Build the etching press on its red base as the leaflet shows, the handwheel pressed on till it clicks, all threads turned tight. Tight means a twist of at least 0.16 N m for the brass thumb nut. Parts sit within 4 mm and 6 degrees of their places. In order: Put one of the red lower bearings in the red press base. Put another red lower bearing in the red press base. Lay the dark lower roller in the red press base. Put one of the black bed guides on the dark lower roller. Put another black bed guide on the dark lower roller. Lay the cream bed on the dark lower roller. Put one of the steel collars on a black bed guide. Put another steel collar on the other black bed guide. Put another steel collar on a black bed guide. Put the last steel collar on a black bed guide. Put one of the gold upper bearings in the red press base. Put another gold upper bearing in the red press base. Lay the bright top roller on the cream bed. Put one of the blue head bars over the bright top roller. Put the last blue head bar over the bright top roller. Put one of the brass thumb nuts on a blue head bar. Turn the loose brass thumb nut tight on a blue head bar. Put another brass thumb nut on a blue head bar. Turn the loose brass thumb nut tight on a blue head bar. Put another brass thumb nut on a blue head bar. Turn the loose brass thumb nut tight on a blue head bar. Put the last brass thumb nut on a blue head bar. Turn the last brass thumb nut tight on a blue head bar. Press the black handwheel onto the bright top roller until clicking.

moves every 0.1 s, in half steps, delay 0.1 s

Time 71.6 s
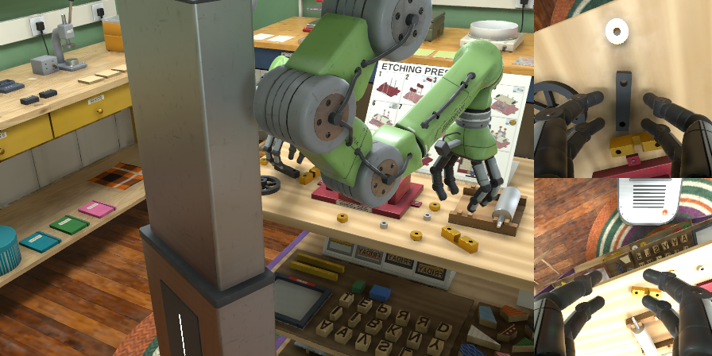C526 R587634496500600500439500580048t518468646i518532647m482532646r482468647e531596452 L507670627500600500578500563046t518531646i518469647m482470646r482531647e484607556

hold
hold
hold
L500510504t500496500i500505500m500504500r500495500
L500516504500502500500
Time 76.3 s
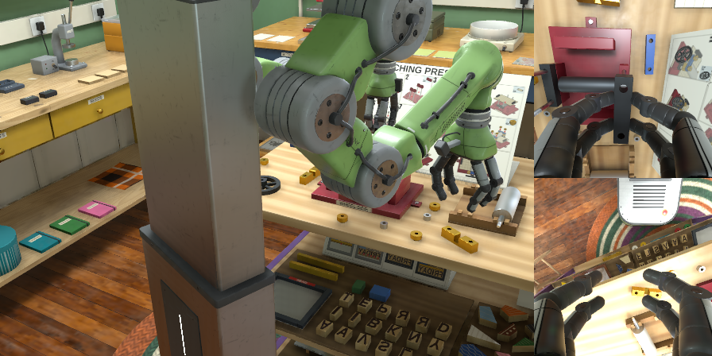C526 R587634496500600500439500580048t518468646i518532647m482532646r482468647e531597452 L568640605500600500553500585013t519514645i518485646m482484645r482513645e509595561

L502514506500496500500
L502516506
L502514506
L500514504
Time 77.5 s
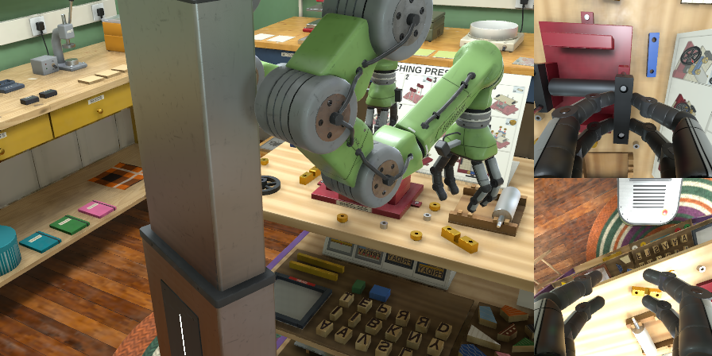C526 R587634496500600500439500580048t518468646i518532647m482532646r482468647e531597452 L568647606500600500551500586013t518514645i518485646m482484645r482513645e509598561

L502516504
L502514504
L500514502
L500516502
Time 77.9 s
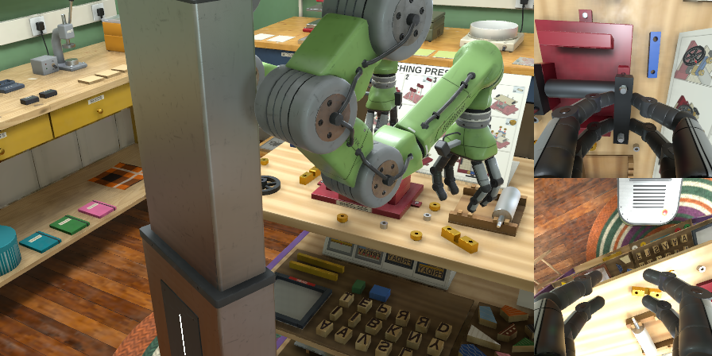C526 R587634496500600500439500580048t518468646i518532647m482532646r482468647e531597452 L568649606500600500551500586013t518514645i518485646m482484645r482513645e509599561

L502518504
L502516504
L500514504
hold
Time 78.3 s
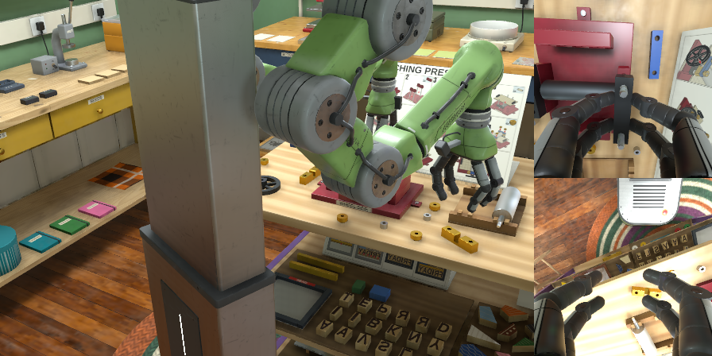C526 R587634496500600500439500580048t518468646i518532647m482532646r482468647e531597452 L568652605500600500551500586013t518514645i518485646m482484645r482513645e509600561

hold
hold
hold
L502520504
L502534504
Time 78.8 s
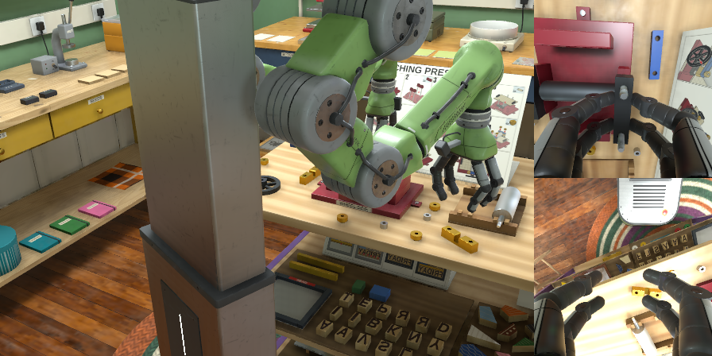C526 R587634496500600500439500580048t518468646i518532647m482532646r482468647e531597452 L568652606500600500551500586013t518514645i518485646m482484645r482513645e509600560

L502540504
L502540504
L500538502
L500534504
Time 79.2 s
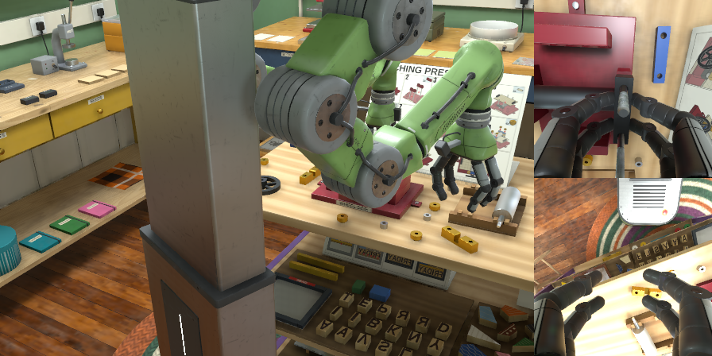C526 R587634496500600500439500580048t518468646i518532647m482532646r482468647e531597452 L568660606500600500551500586013t518514645i518485646m482484645r482513645e508603560

L502522504
hold
L502508502t501470482i500545468r500457471
hold
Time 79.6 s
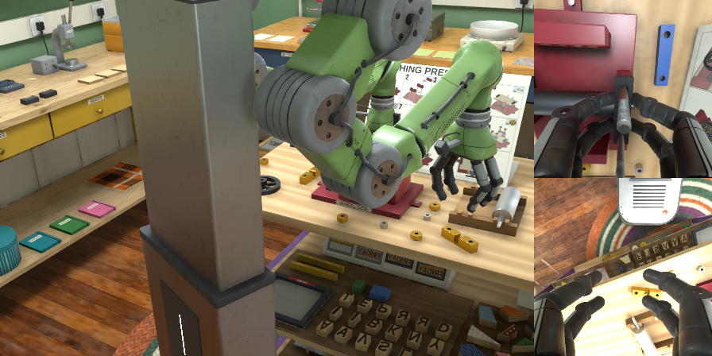C526 R587634496500600500439500580048t518468646i518532647m482532646r482468647e531597452 L568663606500600500551500586013t518514645i518486646m482484645r482513645e508604560

Lt500476488i500537478m500536479r500466480
Lt500492497i500514495m500514495r500487495
L502506502t499500500i500500501m500500501r500500501
Lt500501500i500499500m500499500r500501500
Lt500501499i500498500m500498500
Lt500501499i500498500m500498499r500501499
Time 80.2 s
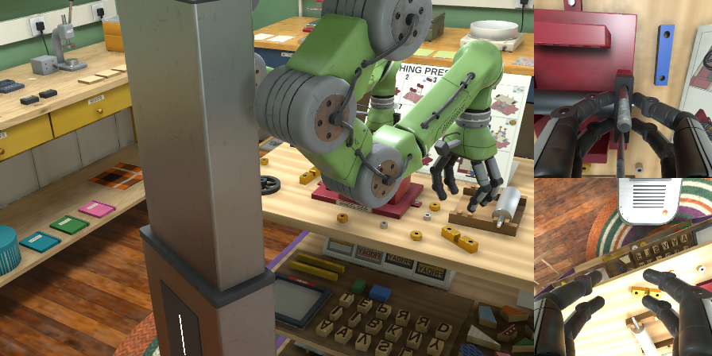C526 R587634496500600500439500580048t518468646i518532647m482532646r482468647e531597452 L568663606500600500551500586017t518517646i518484646m482483646r482516647e508604560

Lt500505500i500493500m500494500r500506499
Lt500506501i500491501m500493501r500508500
Li500490501m500492501
Li500491502m500493502r500503501
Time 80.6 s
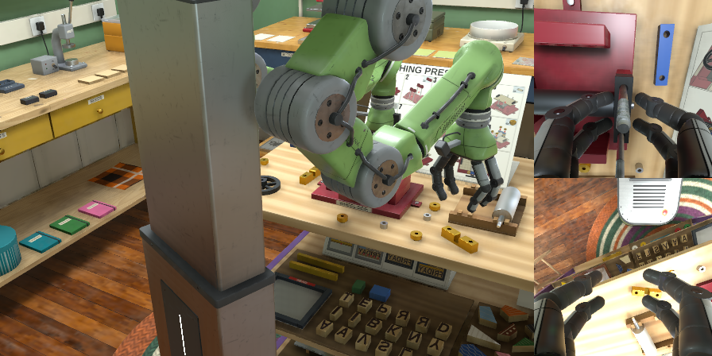C526 R587634496500600500439500580048t518468646i518532647m482532646r482468647e531597452 L568663606500600500551500586026t518522646i518480645m482478646r482522646e508604560

Lt501502500i500490501m500492501r500502500
L500504502t501503500i500490501m500493501r500502500
L500500502i500490501
L496484504i500493501m500496500
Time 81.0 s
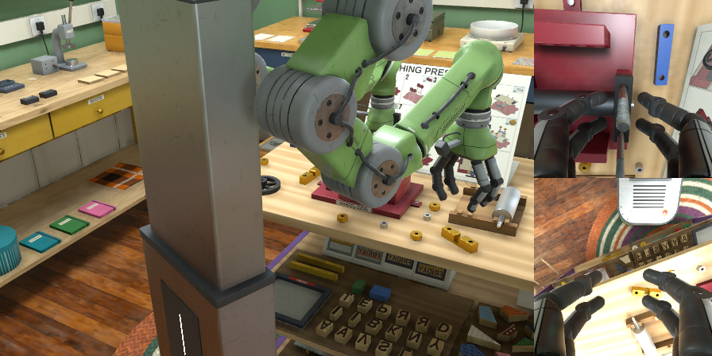C526 R587634496500600500439500580048t518468646i518532647m482532646r482468647e531597452 L568662606500600500551500586037t519525646i518472646m482471647r482525646e508604560

L491468509i500500501m500502500
L460474527i500505500m500504499
L425492550i500506500m500505500
L415506572
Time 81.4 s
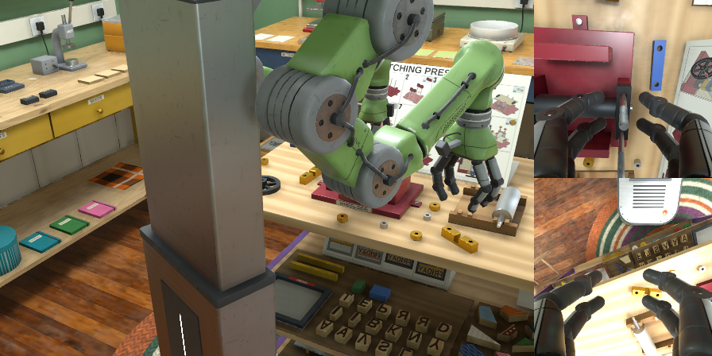C526 R587634496500600500439500580048t518468646i518532647m482532646r482468647e531597452 L562657609501600500551499586039t519526646i518471647m482472646r482526646e506603560

L424512592
L439516605
L450518612
L456518615
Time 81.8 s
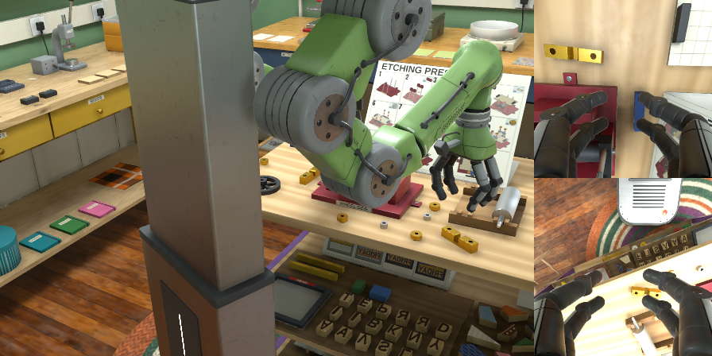C526 R587634496500600500439500580048t518468646i518532647m482532646r482468647e531597452 L546658629501600499551500586037t519526646i518474647m482474647r482526646e501602568

L456518615
L458524609
L461534599
L475542570
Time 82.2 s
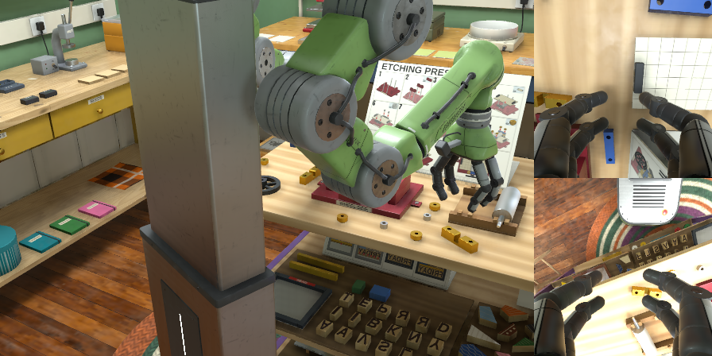C526 R587634496500600500439500580048t518468646i518532647m482532646r482468647e531597452 L537662652500600499551501586037t519526646i518474647m482474647r482526646e503595584

L491548537
L501538516
hold
hold
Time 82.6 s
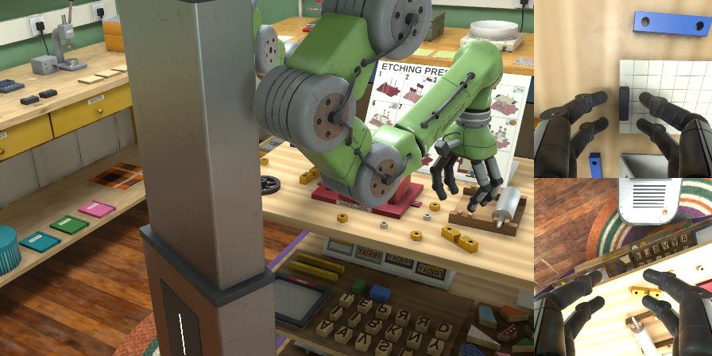C526 R587634496500600500439500580048t518468646i518532647m482532646r482468647e531597452 L534669658500600499551500586037t519526646i518474647m482474647r482526646e503592593

hold
hold
hold
hold
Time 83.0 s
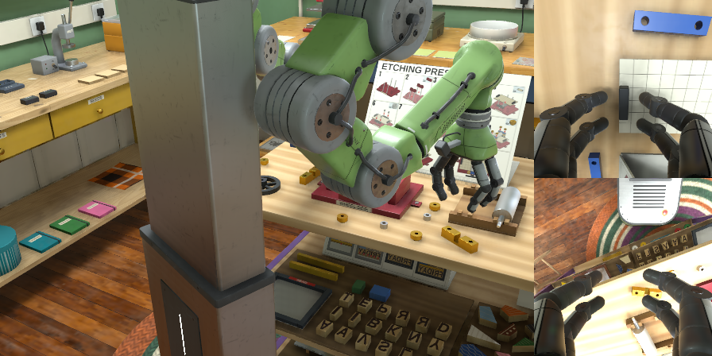C526 R587634496500600500439500580048t518468646i518532647m482532646r482468647e531597452 L534669658500600500551500586037t519526646i518474647m482474647r482526646e503592592

L505508508
hold
hold
hold
L500514506498498502500t500496500i500505500m500505500r500496500
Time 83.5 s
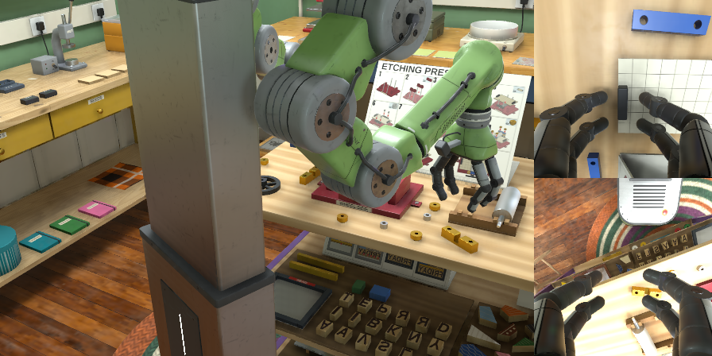C526 R587634496500600500439500580048t518468646i518532647m482532646r482468647e531597452 L535669658500600500551500586037t519526646i518474647m482474647r482526646e503592593

L500520506i500506500
L503526508t500496501m500505500r500496501
L503530508t500496501i500506500m500506500r500496501
L502526506t500495500i500506500m500505500r500495500
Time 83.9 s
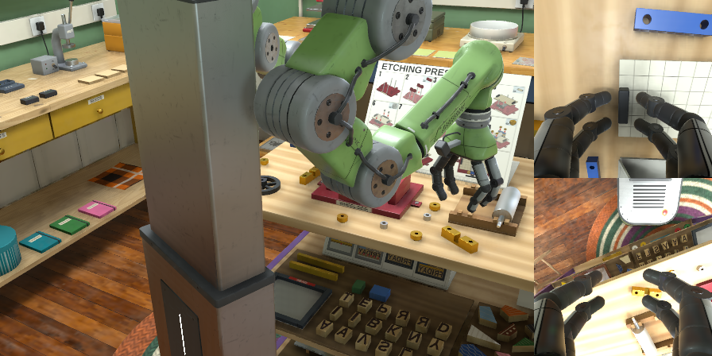C526 R587634496500600500439500580048t518468646i518532647m482532646r482468647e531597452 L534672658499600500550501587028t519522646i518479647m482479647r482522647e504591594

L503520508t500494500i500506500m500506500r500494500
Lt500494500i500506500m500506500r500494500
Lt500495500i500506500m500506500r500494500
Lt500494500i500506500m500506500r500494500
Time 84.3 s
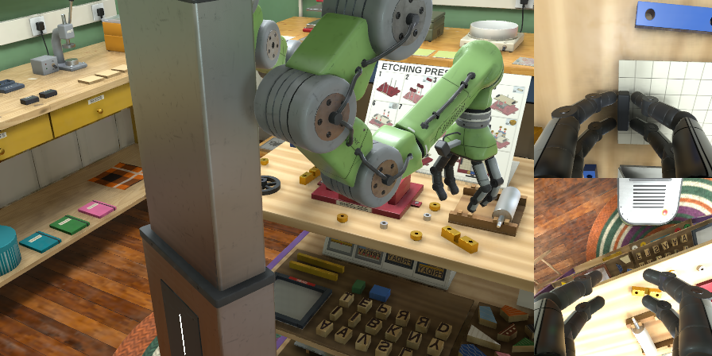C526 R587634496500600500439500580048t518468646i518532647m482532646r482468647e531597452 L534675658499600500550501586014t519515647i518485647m482485647r482516647e504591594

Lt500499499i500501499m500501499r500497499
Lt500486494i500520491m500519491r500481491
Lt500474485i500536477m500536477r500464478
Lt500466478i500546465m500546465r500455466
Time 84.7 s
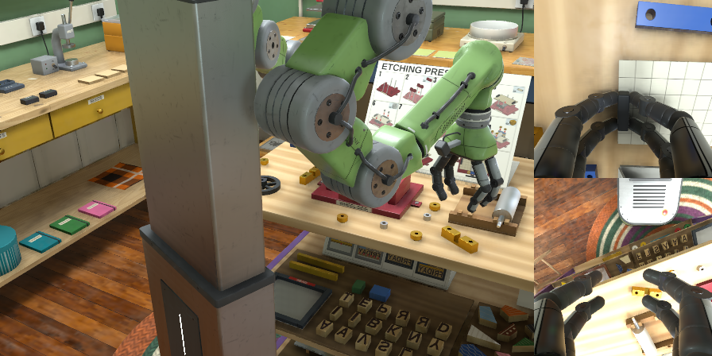C526 R587634496500600500439500580048t518468646i518532647m482532646r482468647e531597452 L534675658499600500550501586010t519513647i518488647m482488647r482513647e504591594

hold
Lr500456467
Lm500544466
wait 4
L503504508
hold
hold
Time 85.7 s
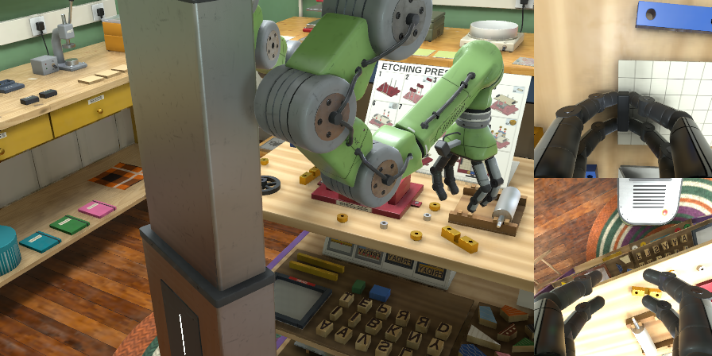C526 R587634496500600500439500580048t518468646i518532647m482532646r482468647e531597452 L534675658499600499550501586007t519512646i518489646m482489646r482512646e504591594

hold
L505502508
L505494508502500498500
L502474506510500493500
L496454500513500491500
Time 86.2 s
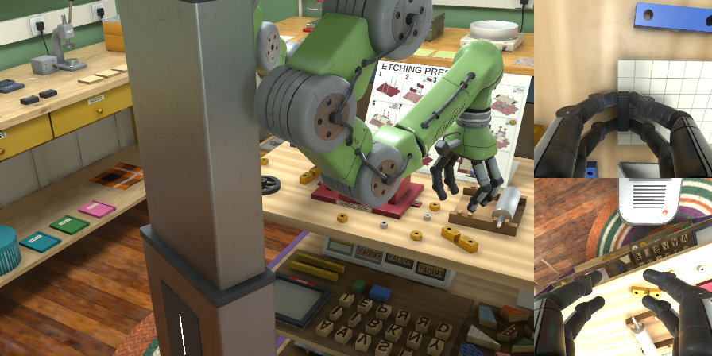C526 R587634496500600500439500580048t518468646i518532647m482532646r482468647e531597452 L535673658500600501550499586007t519512646i518489646m482489646r482512646e504592593

L477444488513510491500m500543468
L456442477510520493500t499467479i500543468m500542470r500455466
L442450468506528496500
L435458465502532500500
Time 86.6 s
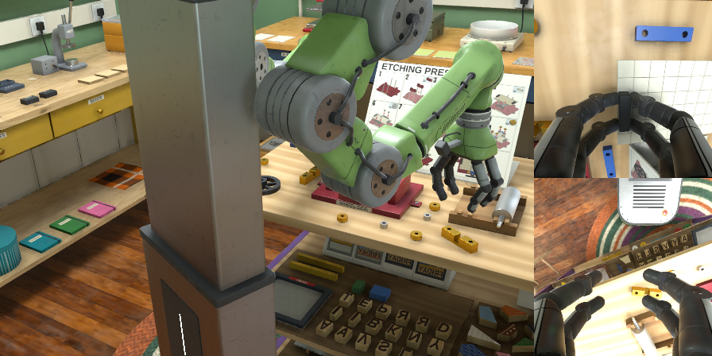C526 R587634496500600500439500580048t518468646i518532647m482532646r482468647e531597452 L528660654507599509558489581007t519513646i518490645m482490645r482513647e496600581

L433464463500532500500
L431462463498532500500
L431462463498534500500
L431462461498534500500
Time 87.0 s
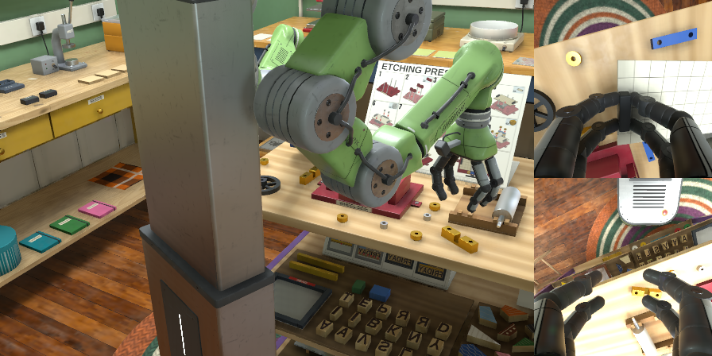C526 R587634496500600500439500580048t518468646i518532647m482532646r482468647e531597452 L513651645509599508576488564007t518513646i518490645m482490645r482513647e488602571

L435462459498536500500
L443462456500538500500
L457466457500540500500t500466478i500542470m500541471r500454465
L471470456498540500500
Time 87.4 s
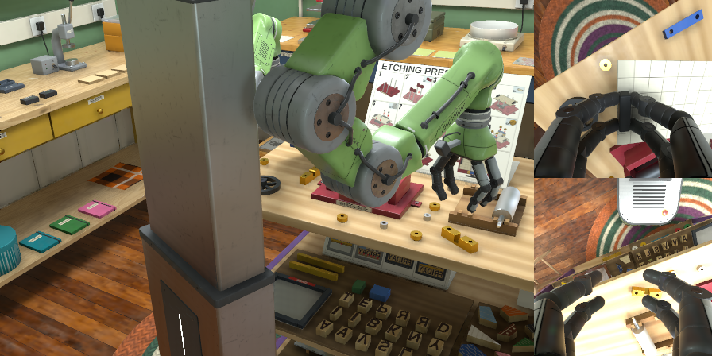C526 R587634496500600500439500580048t518468646i518532647m482532646r482468647e531597452 L500642635510599506590488542007t518513646i518490645m482490645r482513647e482600562

L491474457498540500500
L509478459498540500500
L527484460498542500500
L543490461498542498500
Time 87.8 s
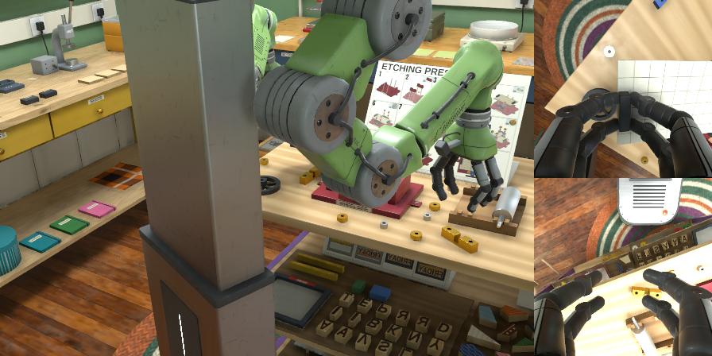C526 R587634496500600500439500580048t518468646i518532647m482532646r482468647e531597452 L498636626511599503598489517007t519513646i518490645m482490645r482513647e480596554

L559494462498540498500e504500470
L571496463498540498500
L580500464498538498500
L584502464498538498500
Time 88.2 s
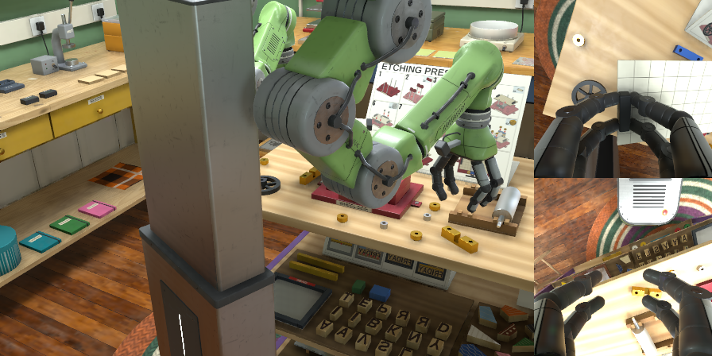C526 R587634496500600500439500580048t518468646i518532647m482532646r482468647e531597452 L512633615510599499598490483007t519513646i518490645m482490645r482513647e481595549

L584502466498538498500
L582504466498536496500
L576520468498532496500
L566540473498528496500
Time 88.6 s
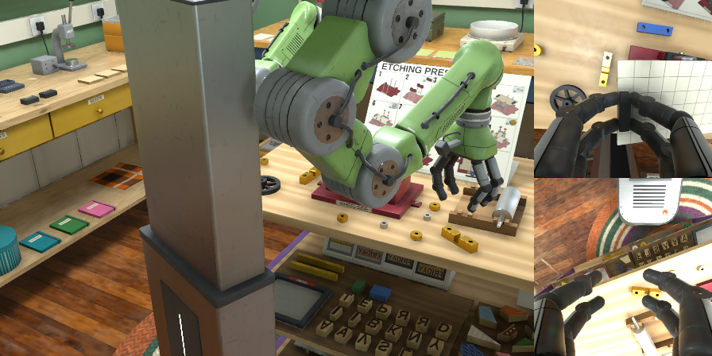C526 R587634496500600500439500580048t518468646i518532647m482532646r482468647e531597452 L529634606509599495590490457007t519513646i518490645m482490645r482513647e485594549

L541562487500516496500
L516578499500506496500
L502574504t500466477m500541472r500454463
L498558504
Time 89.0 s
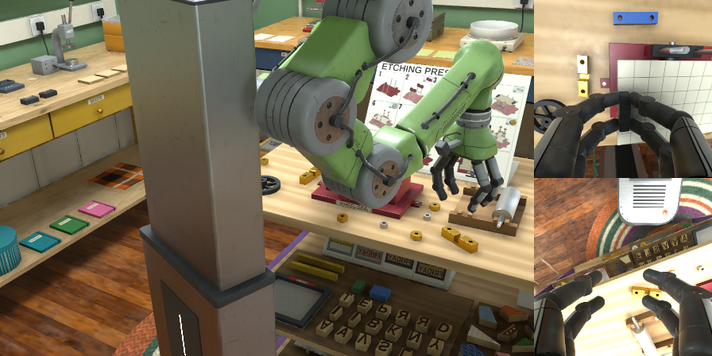C526 R587634496500600500439500580048t518468646i518532647m482532646r482468647e531597452 L537645603509599494585489448007t519513646i518490645m482490645r482513647e487600549

L498532504
L500512504
hold
hold
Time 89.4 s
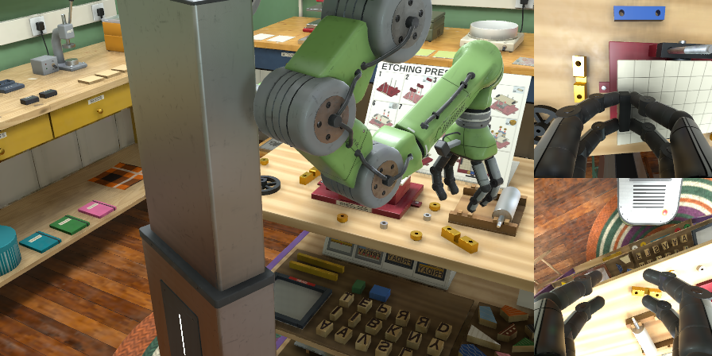C526 R587634496500600500439500580048t518468646i518532647m482532646r482468647e531597452 L536652603509599494585489448007t519513646i518490645m482490645r482513647e486603548

Li500541471m500540473
L500504504498500498500
L498504504496500494500
L496502504493500490500
L496502504493500490500
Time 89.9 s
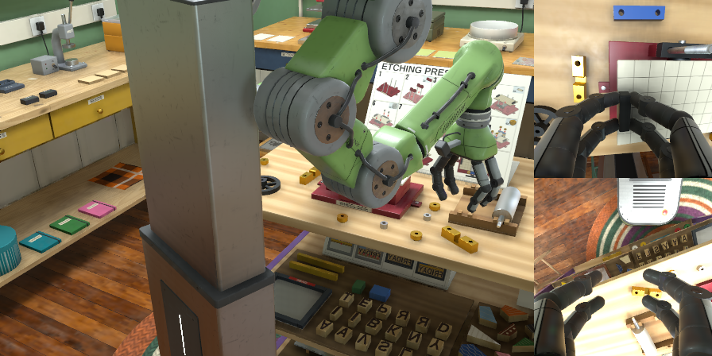C526 R587634496500600500439500580048t518468646i518532647m482532646r482468647e531597452 L536652603511599493584487448007t519513646i518490645m482490645r482513647e486603548

L498502506495502490500
hold
L500502504
hold
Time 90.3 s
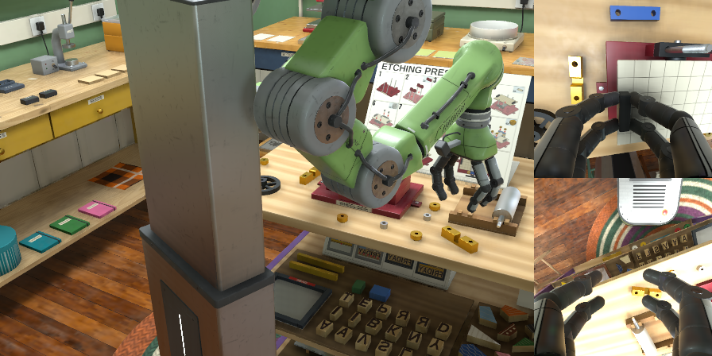C526 R587634496500600500439500580048t518468646i518532647m482532646r482468647e531597452 L536652603516598490583481448007t519513646i518490645m482490645r482513647e485604548

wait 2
L500504504
L500504504498498498500
L500504504
L502506504
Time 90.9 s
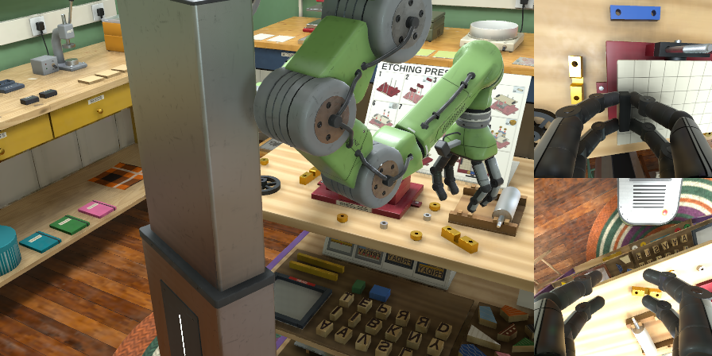C526 R587634496500600500439500580048t518468646i518532647m482532646r482468647e531597452 L536652603516598490583481448007t519513646i518490645m482490645r482513647e485604548

L502510502498500500500t500465476i500541472m500540474r500453462
L500512502
L500514504
L500514504
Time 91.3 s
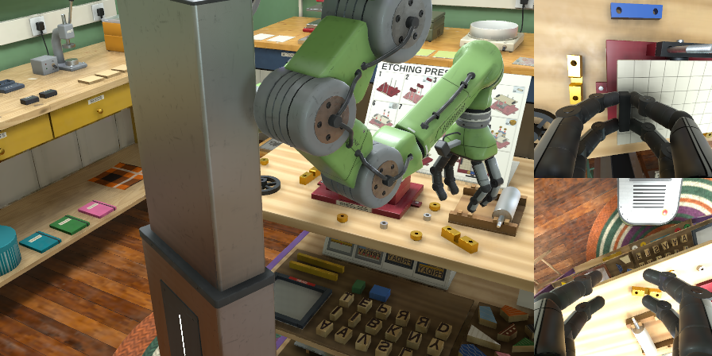C526 R587634496500600500439500580048t518468646i518532647m482532646r482468647e531597452 L536654603515598490584482448007t519513646i518490645m482490645r482513647e485604548

L500514504
L500514504
L500514502
L502512502
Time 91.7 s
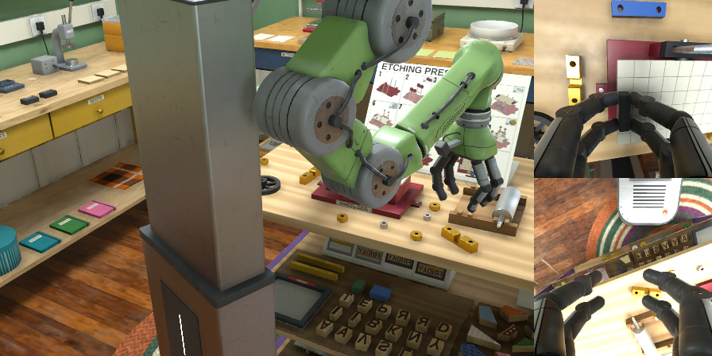C526 R587634496500600500439500580048t518468646i518532647m482532646r482468647e531597452 L536656603515598490584482448007t519513646i518490645m482490645r482513647e485605548

L502512504
L500514504
L500514504
L500510504
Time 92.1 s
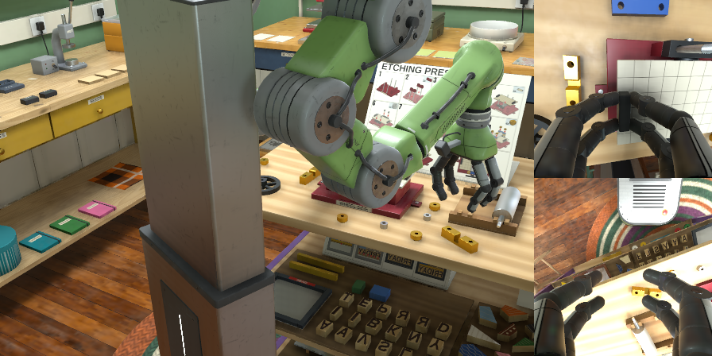C526 R587634496500600500439500580048t518468646i518532647m482532646r482468647e531597452 L536658603515598490584482448007t519513646i518490645m482490645r482513647e485606548

L500506504
hold
L500504502498500498500
Li500541473m500540475r500453461
L502506504500500500500t500481490i500523489m500522490r500472484
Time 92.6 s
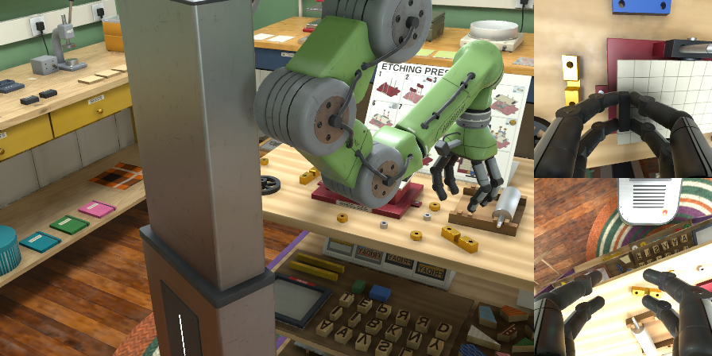C526 R587634496500600500439500580048t518468646i518532647m482532646r482468647e531597452 L536660603516598490584481448007t519513646i518490645m482490645r482513647e485606548

L502504504t500501500i500501500m500501500r500499500
Li500499500m500499500r500501500
Lt500501500i500499500m500499500r500501500
Lt500501499i500499500m500498500r500500499
Lt500501499i500498500m500498500r500501499
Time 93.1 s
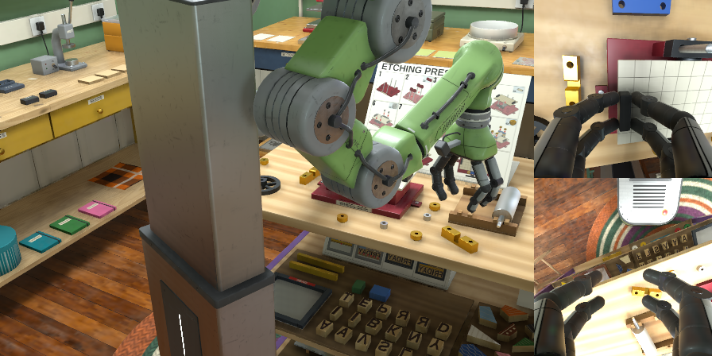C526 R587634496500600500439500580048t518468646i518532647m482532646r482468647e531597452 L536659603515598490584482448012t519516647i518488646m482488646r482516647e485606548

Lt500504499i500493500m500493500r500505499
Lt500504500i500492500
Li500495501m500495501r500503500
L500504502
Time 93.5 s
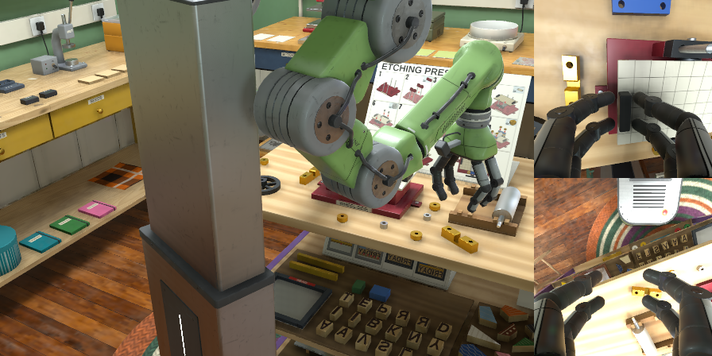C526 R587634496500600500439500580048t518468646i518532647m482532646r482468647e531597452 L536660603516598490584481448023t519520646i518481646m482482646r482520646e485606548

hold
hold
hold
L500500504t499506500i500494500m500494500r500506500
L502494502t499510500i500490500m500490500r500510500
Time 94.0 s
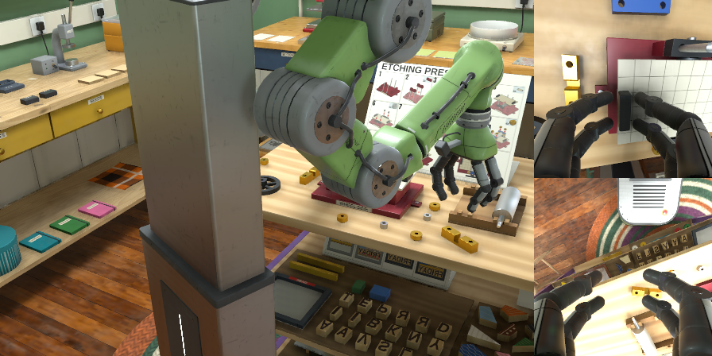C526 R587634496500600500439500580048t518468646i518532647m482532646r482468647e531597452 L536659603516598490584481448024t519521646i518480647m482480647r482521647e485606548

L506476500498502502500
L514458493498504504500t500504500r500505500
L538450473501510510500
L562452449501518518500
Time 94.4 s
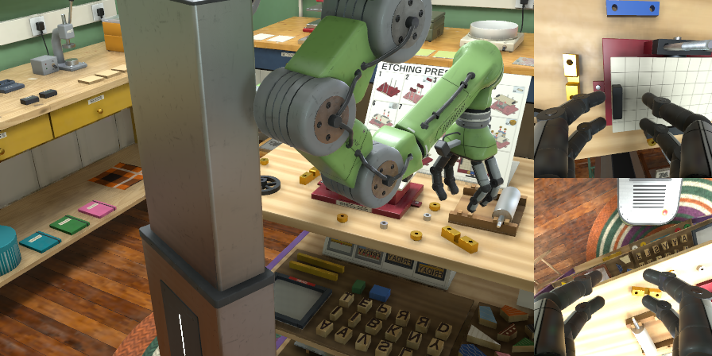C526 R587634496500600500439500580048t518468646i518532647m482532646r482468647e531597452 L538652601513599490583483447043t518530646i518471647m482471647r482530647e486604548

L573454434501522520500
L573458425501522520500
L554462410503518516500
L531468399501512512500
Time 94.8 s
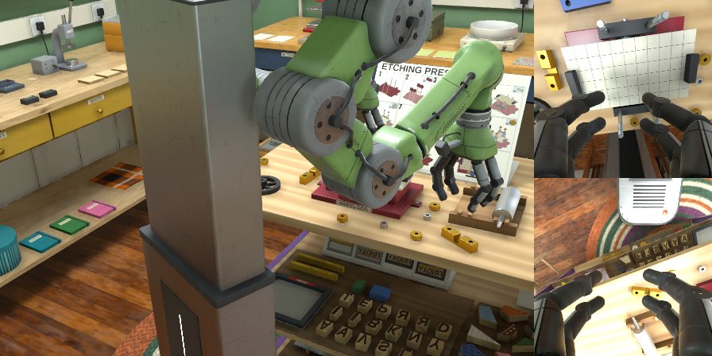C526 R587634496500600500439500580048t518468646i518532647m482532646r482468647e531597452 L552642585497600492575497434044t518530646i518470647m482470647r482530647e493597548

L508480393498506506500
L496496392
L497530400498500500500
L506564413e472532476
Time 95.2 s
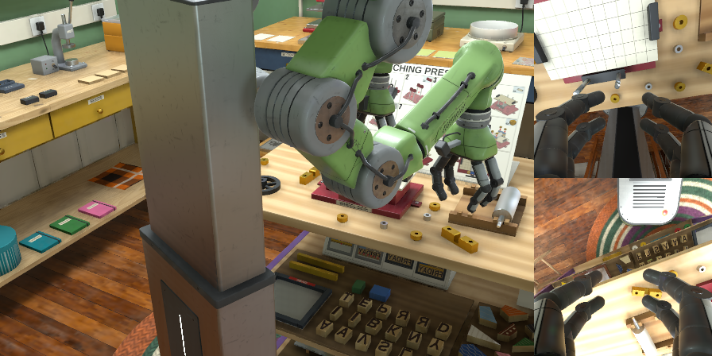C526 R587634495500600500439500580048t518468646i518532647m482532646r482468647e531597452 L553638561493600493572500431044t518530646i518470647m482470647r482530647e490594541

L515590433
L522604448
L521606462
L514600473
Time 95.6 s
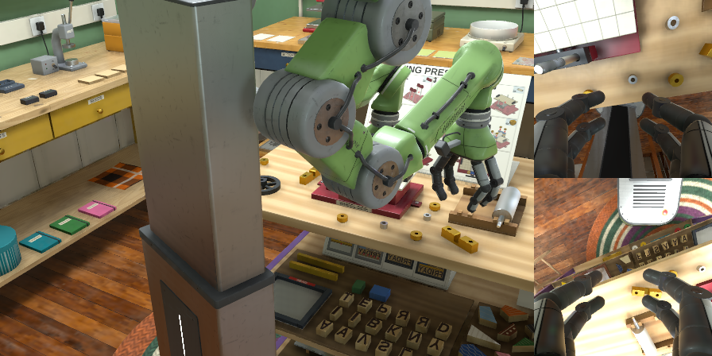C526 R587634496500600500439500580048t518468646i518532647m482532646r482468647e531597452 L557657547492599493572501431044t518530646i518470647m482470647r482530647e487603538

L507578485
L504556494
L500532500
L500514504
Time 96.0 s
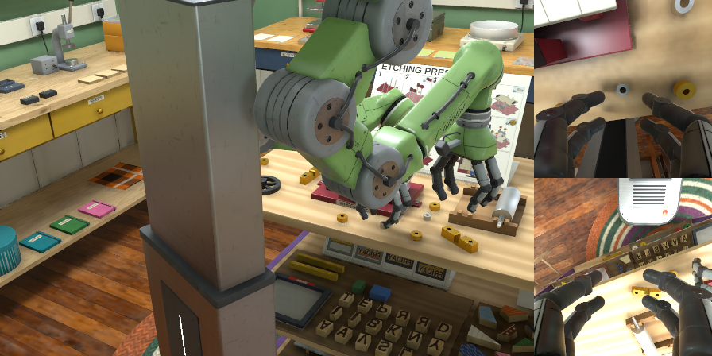C526 R587634496500600500439500580048t518468646i518532647m482532646r482468647e531597452 L558671543492599493572500431044t518530646i518470647m482470647r482530647e487610537

hold
hold
L500516504t500498500i500503500m500503500r500497500
L500530504t500492500i500508500m500508500r500492500
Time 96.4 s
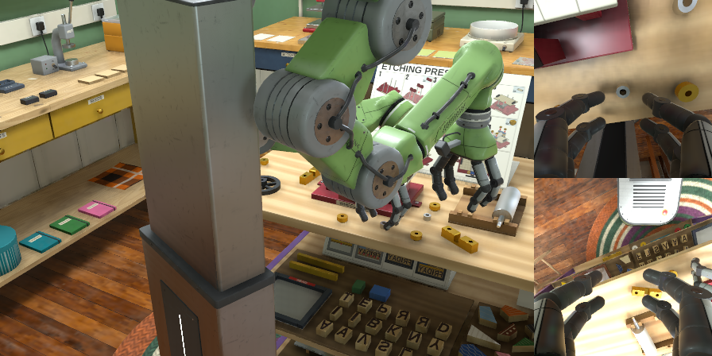C526 R587634496500600500439500580048t518468646i518532647m482532646r482468647e531597452 L558672543493599492572500431043t518530646i518470647m482470647r482530647e487611537

L502526504t500489500i500512500m500512500r500488500
L502514504t500489500i500512500m500512500r500488500
L500508504t500489500i500511500m500511500r500488500
L500506504t500497499i500506498m500506498r500494498
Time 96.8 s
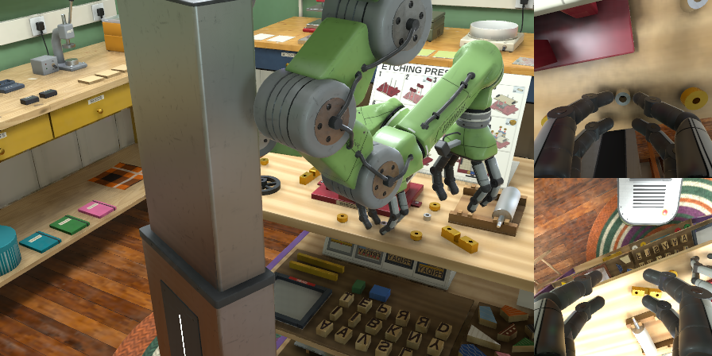C526 R587634496500600500439500580048t518468646i518532647m482532646r482468647e531597452 L558676544493599492572500431022t518519646i518481647m482481647r482519647e487612537

Lt500493497i500512495m500511495r500489495
Lt500489495i500518492m500515493r500485493
Lt500488495m500513494
Lt500488495m500509497
